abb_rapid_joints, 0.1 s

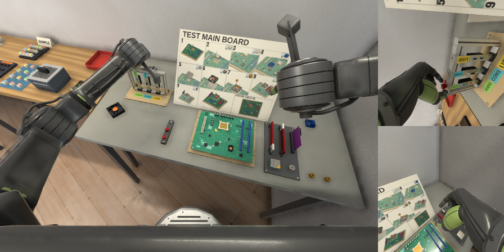R joints 122 48 -117 141 -118 106 -6, 420 -246 273, 56 9 -82, 23 -97 5, 19, tips 15 23 125, 15 70 125, 6 44 74, -10 40 66, -21 39 60. L joints 61 24 -56 73 12 -68 0, 697 228 149, 33 62 -71, -89 46 0, 12, tips 16 -28 124, 15 -66 125, 6 -43 74, -10 -40 66, -21 -39 59. Torso joints 451. Base. Head 0 56. Camera 95 0 587, 56 0 -83, 0 -100 0
T_ROB_R: MoveAbsJ [122.4,48.3,-116.6,141.4,-117.6,105.8,-5.9], vmax, fine, tool0;
T_ROB_R: g_MoveTo 18.7;
T_ROB_R: Set_thumb [14.6,23.3,124.7];
T_ROB_R: Set_index [15.4,70.3,125.3];
T_ROB_R: Set_middle [5.9,43.5,74.2];
T_ROB_R: Set_ring [-9.6,39.9,66.0];
T_ROB_R: Set_little [-21.5,38.8,59.7];
T_ROB_L: MoveAbsJ [60.9,23.6,-55.6,73.2,12.0,-68.2,0.0], vmax, fine, tool0;
T_ROB_L: g_MoveTo 11.9;
T_ROB_L: Set_thumb [15.5,-27.8,123.8];
T_ROB_L: Set_index [15.4,-66.2,125.3];
T_ROB_L: Set_middle [5.9,-43.2,73.7];
T_ROB_L: Set_ring [-9.6,-40.1,65.9];
T_ROB_L: Set_little [-21.1,-39.3,59.2];
Set_torso [450.8];
Set_base [0.0,0.0,0.0];
Set_head [0.0,56.1];

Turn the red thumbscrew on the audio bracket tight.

T_ROB_R: Set_thumb [15.0,22.9,124.8];
T_ROB_R: Set_index [14.4,69.8,125.3];
T_ROB_R: Set_middle [5.7,43.8,73.4];
T_ROB_R: Set_ring [-9.7,39.8,66.0];
T_ROB_R: Set_little [-21.0,38.9,59.2];
T_ROB_L: MoveAbsJ [62.3,19.0,-55.9,68.2,6.7,-74.0,5.9], vmax, fine, tool0;
T_ROB_L: g_MoveTo 11.5;
T_ROB_L: Set_thumb [15.5,-27.9,123.8];
T_ROB_L: Set_index [15.3,-65.7,125.2];
T_ROB_L: Set_middle [5.8,-43.4,74.0];
T_ROB_L: Set_ring [-9.7,-40.1,65.3];
T_ROB_L: Set_little [-20.8,-39.4,59.3];
